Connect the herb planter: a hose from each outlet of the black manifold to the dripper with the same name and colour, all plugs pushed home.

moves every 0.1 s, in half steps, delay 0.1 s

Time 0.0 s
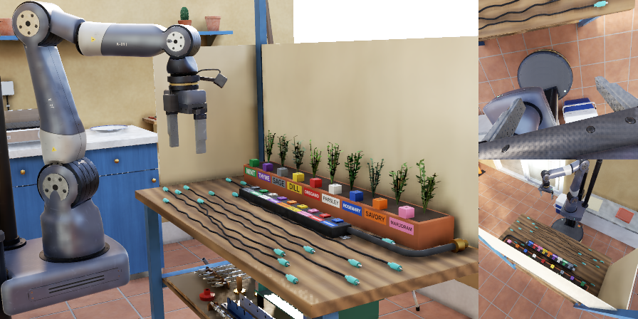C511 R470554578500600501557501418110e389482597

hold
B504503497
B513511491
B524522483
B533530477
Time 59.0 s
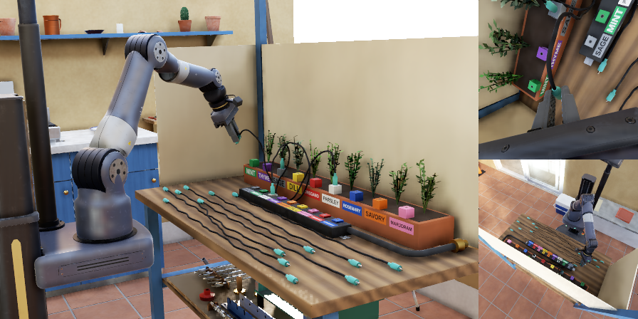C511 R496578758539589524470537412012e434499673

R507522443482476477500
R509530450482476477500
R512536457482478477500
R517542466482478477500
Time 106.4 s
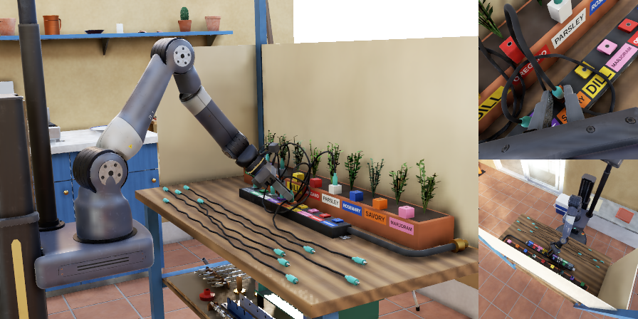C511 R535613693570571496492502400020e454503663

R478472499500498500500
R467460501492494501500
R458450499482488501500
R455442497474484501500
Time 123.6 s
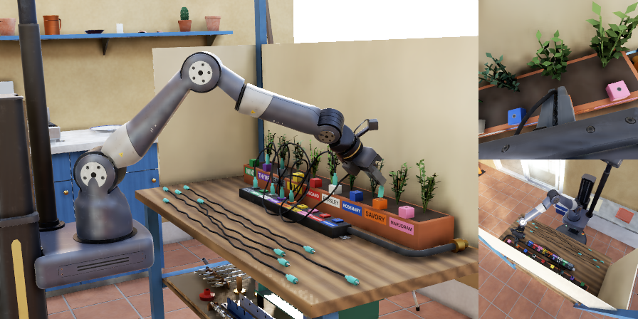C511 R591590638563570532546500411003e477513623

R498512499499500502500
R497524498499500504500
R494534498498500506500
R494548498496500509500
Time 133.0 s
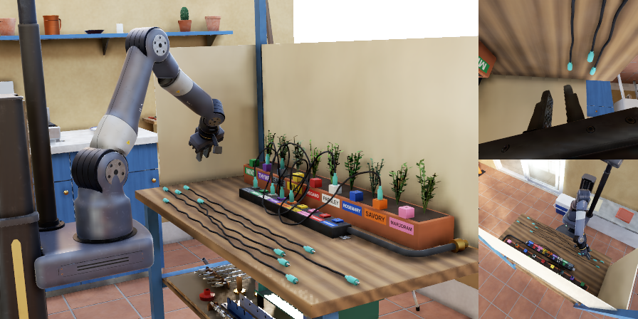C511 R461595761475572565420523444020e439498669

R455570556492508529500
R464570546491508526500
R474560533493508520500
R486542519496504512500
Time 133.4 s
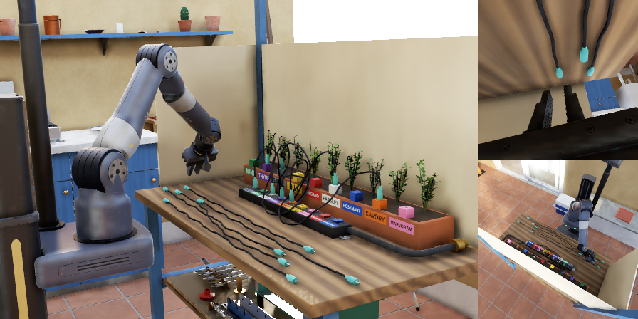C511 R453610772466571561414503448020e442509683

R493526510498502506500
R495518504
R496508502
R500502500
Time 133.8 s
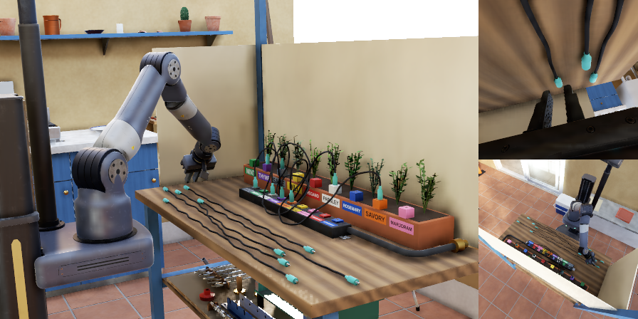C511 R451615773464571561414500449020e443513686

hold
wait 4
R501496496
hold
R501498496
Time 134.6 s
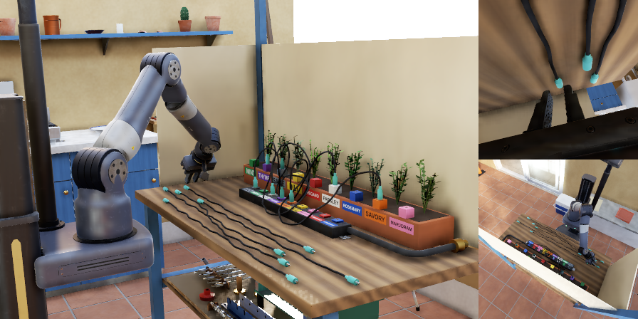C511 R452615773464571561414501449020e443513686

hold
hold
R488512513500506500500
R479524529500510500500
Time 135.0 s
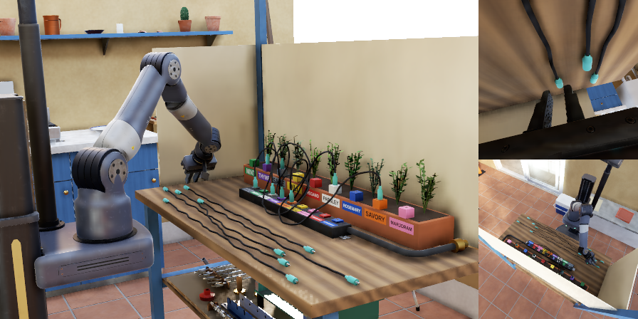C511 R451616774465571562413500451020e443513687

R478528531500508500500
R484526525
R490520517502502501500
R493514513
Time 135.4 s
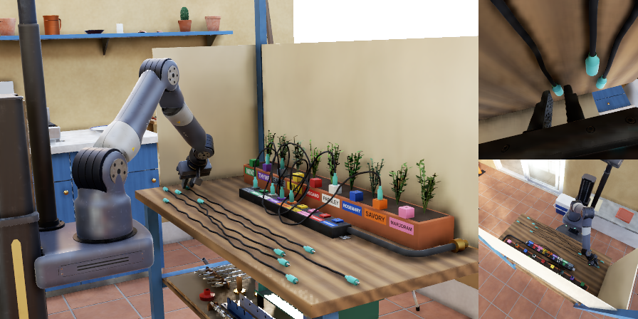C511 R447622781468571563411500454020e441518692

R496506505
hold
hold
R500498497500500500480
hold
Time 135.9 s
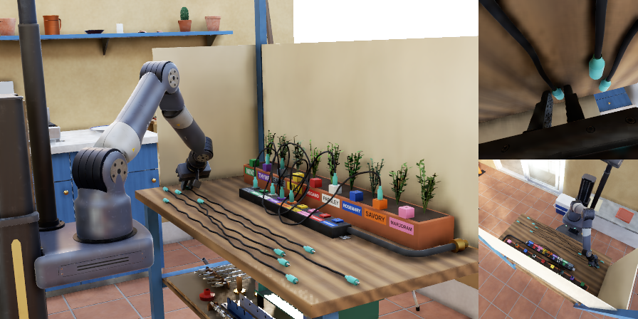C511 R447623782468570563411500454020e441519693

hold
R500498497
R500496497
R500484497
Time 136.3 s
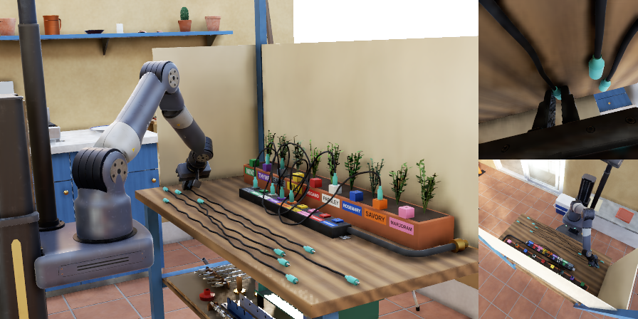C511 R447623781468570563411500454011e441519693

R500468497500500497500
R500448497496498492500
R501432496491494486500
R507416487487494483500
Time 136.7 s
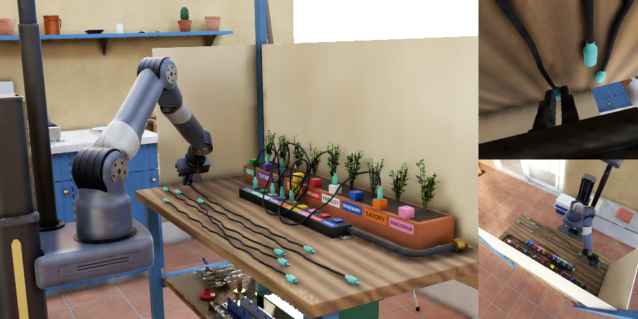C511 R447615781470573561412503453011e438512688

R516408477485492479500
R533410457482492477500
R546422440480492476500
R557434428482490474500
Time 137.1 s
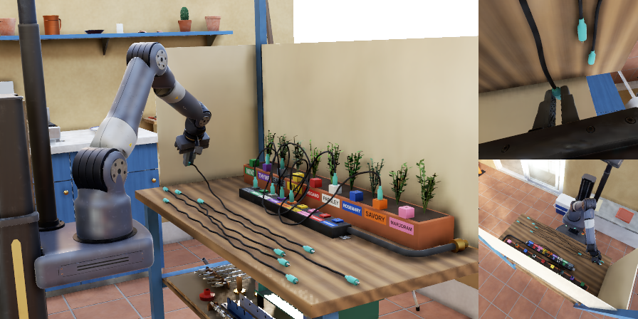C511 R452596775479584550416510447011e433502678

R563444420482490474500
R568454413480490476500
R567462410480490476500
R569468409479490475500
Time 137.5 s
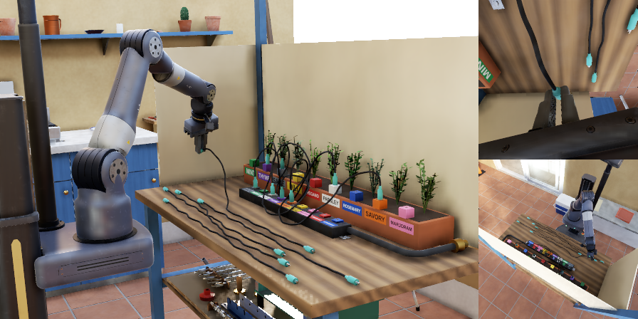C511 R466584757493593537423518439011e432495667

R570474407479492475500
R572478407479490475500
R572482407479490475500
R572488407479490475500
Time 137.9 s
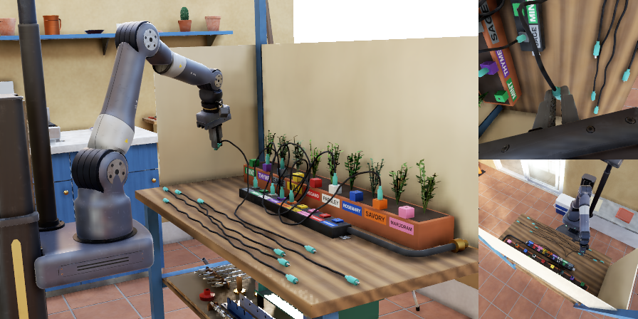C511 R482579738509597523431522431011e432491659

R574490405479490478500
R574496405479490478500
R574498405478488476500
R574502405478488476500
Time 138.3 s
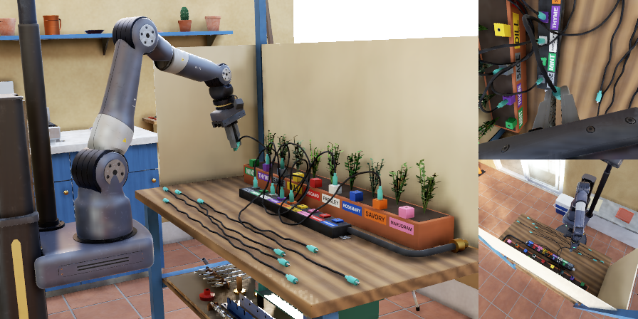C511 R499577718525596509441523423011e432489652

R574506405479488478500
R572512407479488478500
R571516408479488478500
R570524410478488479500
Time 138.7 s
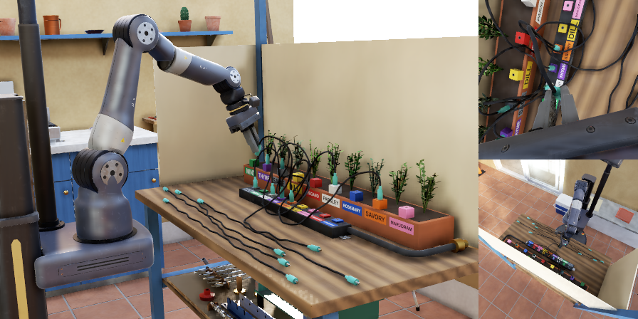C511 R515578698541591498451520415011e434488648

R571532413480488480500
R570540420480488480500
R571548423480486480500
R567560435479486482500
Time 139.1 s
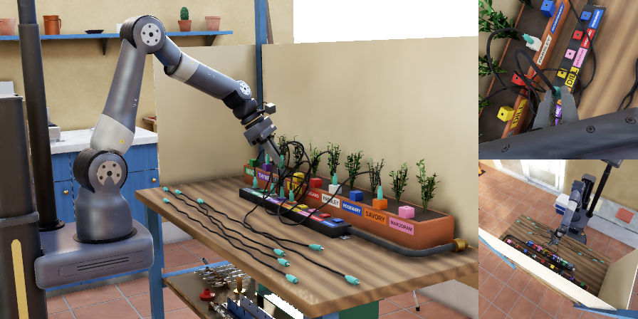C511 R531586679555583488462512408011e441490647

R563568444480488483500
R554566460483488485500
R543560472487490488500
R530550482490492493500
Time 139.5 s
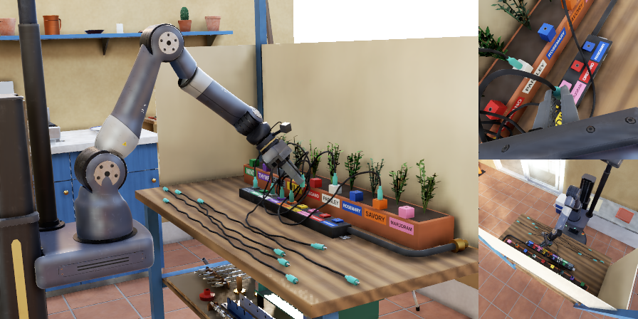C511 R544599669566574483471504404011e454497650

R520536490494496495500
R512520494497498498500
R507512497
hold
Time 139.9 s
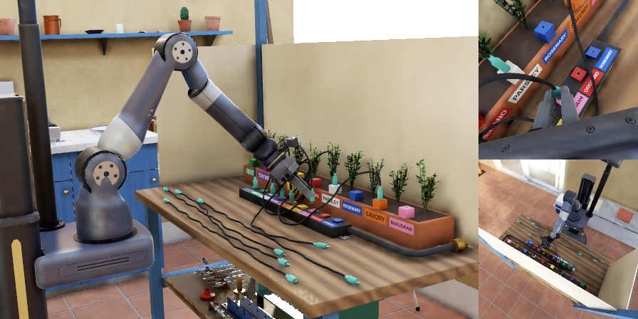C511 R549606667568571482474500403011e459501652

hold
hold
hold
R498500499
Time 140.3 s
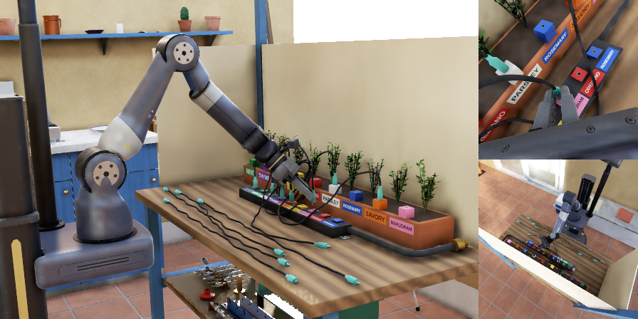C511 R549607667568571482474500403011e459501652

hold
R497500500
hold
hold
hold
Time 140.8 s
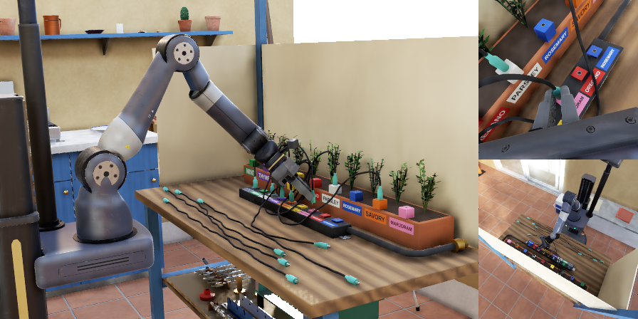C511 R548607667568571482474500403011e459501652

R498506499500500497500
R498514499501502496500
R498516499
R498516499
